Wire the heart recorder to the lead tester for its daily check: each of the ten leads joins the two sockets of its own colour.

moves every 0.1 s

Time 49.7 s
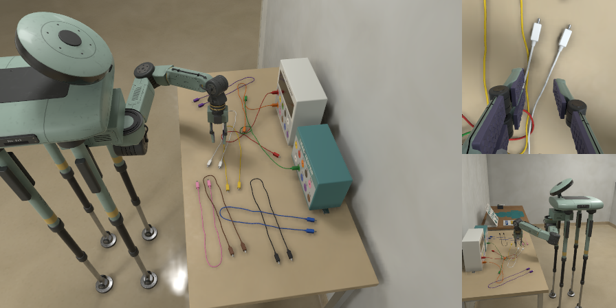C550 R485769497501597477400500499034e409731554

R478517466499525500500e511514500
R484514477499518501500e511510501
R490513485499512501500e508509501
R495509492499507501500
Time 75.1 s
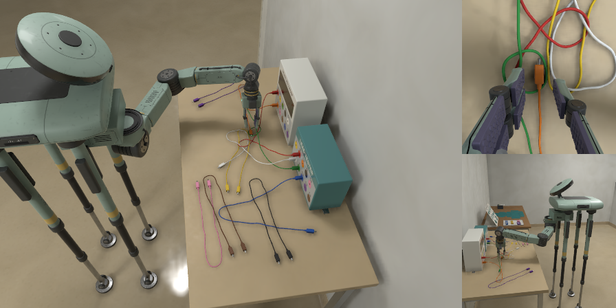C550 R522778528502597476400500490031e432735550

R503512488500501500500
R502512490
R501513494500501500500
R501514497e500503500
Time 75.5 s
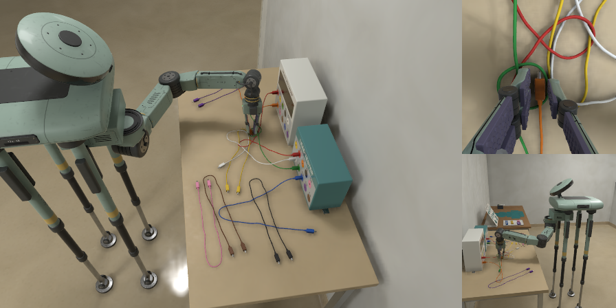C550 R523784525502597476400500492020e433738549

R500511499e500504500
R500507501e500504500
R499504505e497501501
R499501510
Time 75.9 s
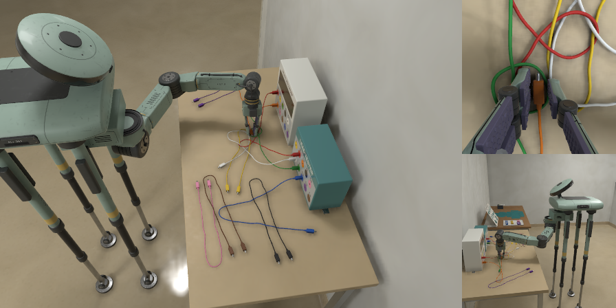C550 R523787526502597476400500492020e433739549

R499501513
R499500511
R499501507
hold
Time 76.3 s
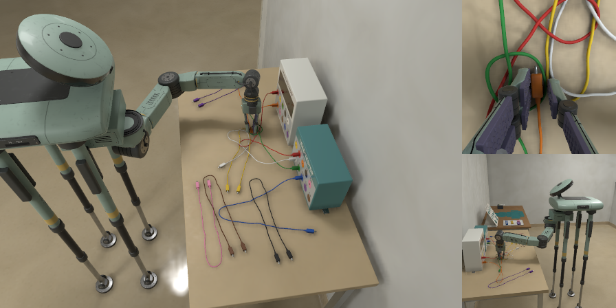C550 R523787529502597476400500492020e432739550

hold
R500500500
R500500501
R500500506
R499500511
R498500514
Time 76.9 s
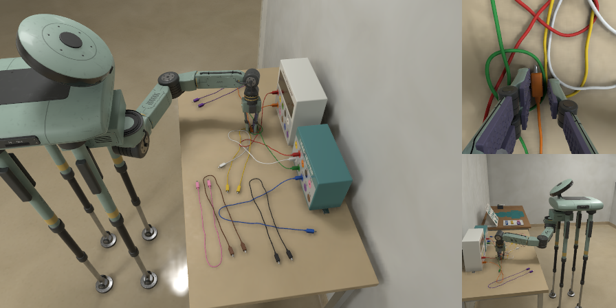C550 R523787532502597476400500492020e432739550

R498500514
R499500509
hold
hold
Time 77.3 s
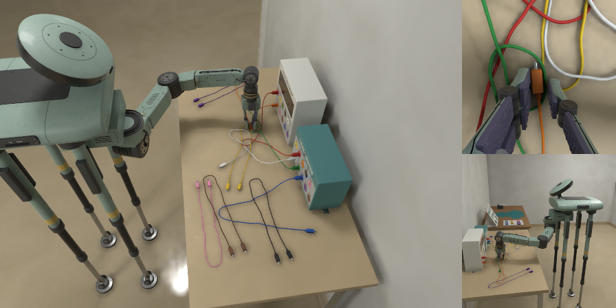C550 R522787536502597476400500492020e431739550

hold
R500500503
R500500507
R499500509
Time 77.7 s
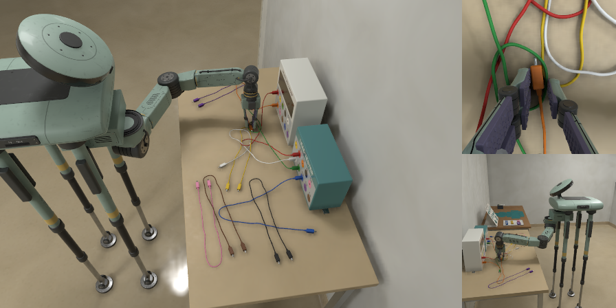C550 R522787537502597476400500492020e431739550

R499500508
hold
R500500502
hold
hold
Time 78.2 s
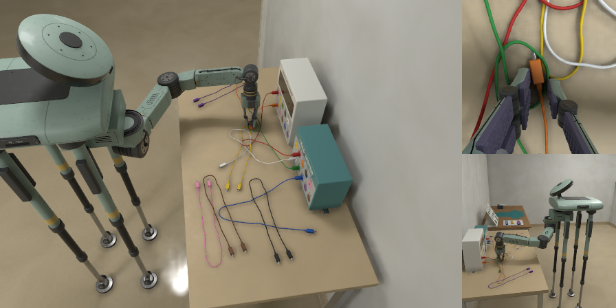C550 R522787539502597476400500492020e431739550

hold
hold
R499500497
R499500495
R499500496
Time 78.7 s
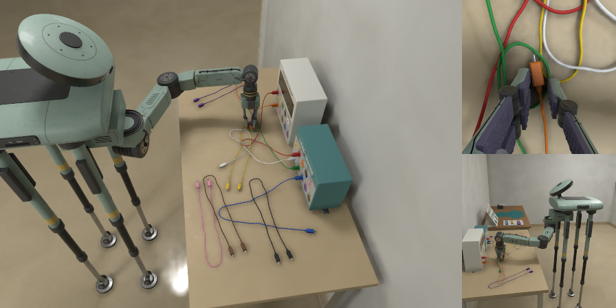C550 R522787538502597476400500492020e431740550

hold
hold
R500500500500500500490
R500501500500500500490
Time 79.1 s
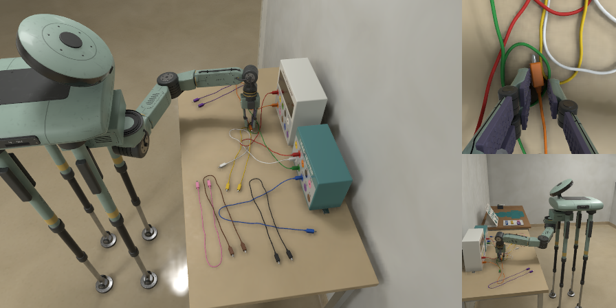C550 R522787538502597476400500492019e431740550

R500501500500500500490
R500500500500500500492
R500500500500500500493
R500500500500500500493
